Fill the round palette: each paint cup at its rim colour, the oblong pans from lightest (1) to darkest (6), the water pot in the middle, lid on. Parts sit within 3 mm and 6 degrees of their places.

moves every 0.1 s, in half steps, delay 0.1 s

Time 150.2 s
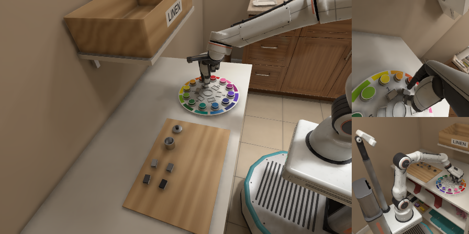C546 R519646446499600500486500599013t522542677i522589679m509564591r485560581l469558573e617545370

R487472475498490501500m500496508r500499504l501498505
R477476455500482500500m499498509r501496506
R468480438502476499500t500499500r500497505l501500502
R460482422500472500500m500500503r500498505l501500502
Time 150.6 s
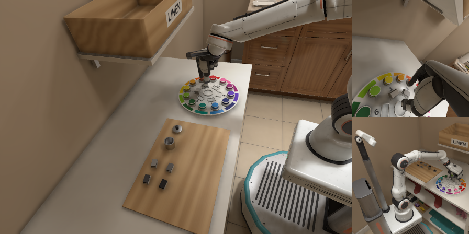C546 R516641439499600499477500597030t522531677i522602679m509561601r486557589l469556579e620544368

R454484409498468501500m500500503r500500503l500500502
R451488404498468501500r500500503l500500502
R451492404498468501500l500500502
R450494406498468501500l501500502
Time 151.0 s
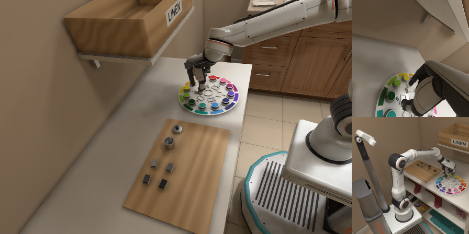C546 R505638419499600500455500589030t522531677i522602679m509562605r486557593l469556582e621544365

R450494406498468501500l501500502
R451496404498468501500l501500502
R451498404498468501500
R450498406498468501500
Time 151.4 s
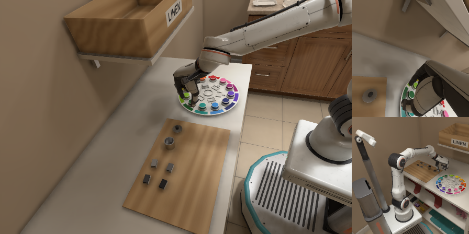C546 R494637399500600500435500576030t522531677i522602679m509562605r486557594l470556584e618544364

R450500406496468502500
R451502404496468502500
R451502404498468501500
R448502403498468501500
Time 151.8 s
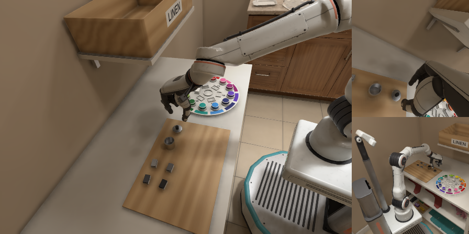C546 R483638378500600500419500558030t522531677i522602679m509562605r486557594l470556584e612546361

R450504406496470502500
R450506406497468504500
R453506407497468504500
R457506416496470502500
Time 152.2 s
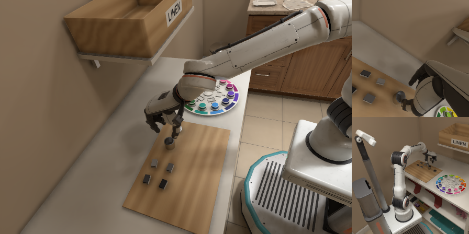C546 R472639357500600500407500538030t522531677i522602679m509562605r486557594l470556584e604548358

R460508426498470501500
R469512444498476501500
R478518457497482504500
R486526473497488504500
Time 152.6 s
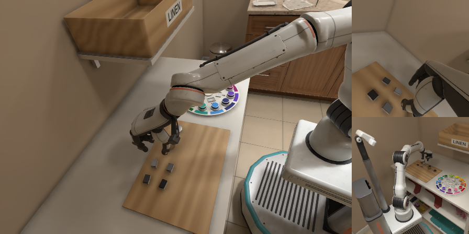C546 R464641342501600500402501519030t522531677i522602679m509562605r486557594l470556584e596551356

R493530486
R497520495498498501500
hold
hold
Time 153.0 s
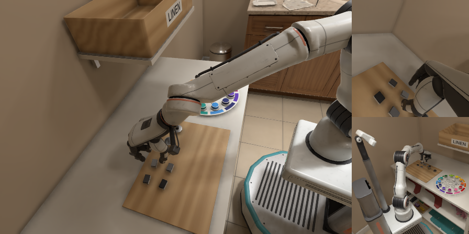C546 R462646339500600500401500514030t522531677i522602679m509562605r486557594l470556584e594553355

R502498504498500501500
hold
R503498501
hold
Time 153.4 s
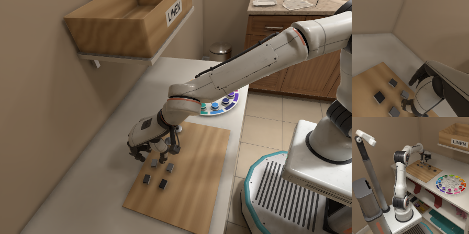C546 R462646339500600499401500514030t522531677i522602679m509562605r486557594l470556584e594552356

hold
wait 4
R501514502500502500500t500504500i500495500
R500526504t500510500i500490500
R502528504500502500500t500513500i500486500
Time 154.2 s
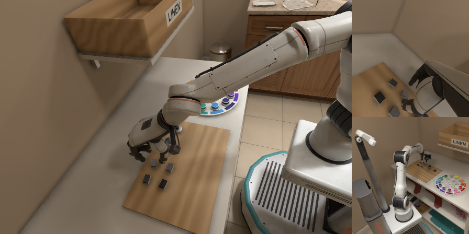C546 R462649339500600499401500515026t522533677i522600679m509562605r486557594l470556584e593553355

R503514501t500512499i501486499
R503506501t499511499i500492499
Rt499504500i500494500
Rt500498500i500499500
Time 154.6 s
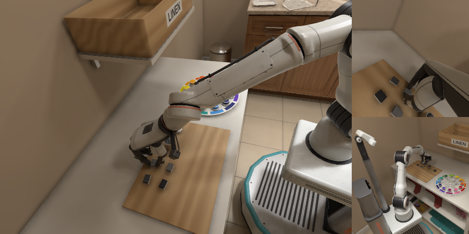C546 R462652340500600499401500515005t521548676i522586678m509562605r486557594l470556584e593553355

Rt501500499i501495498r500501499l500500499
Rt501506498i501493497m500500496r500500496l500500497
Rt501510497i501493497r500500496l501500496
R502494499i501494498m500500495r500500496l501501496
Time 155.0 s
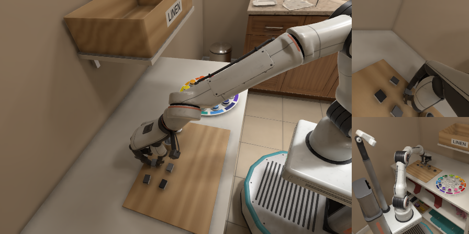C546 R462652340500600499401500515005t521546676i523583677m509562603r486557591l470556582e593553355

R502486499m500500495r500500496l501501496
R503476501i501493498r500500496l501501497
R503464501m500500496r500501496l500501497
R506460508500498500500m500500496r500501496l500501497
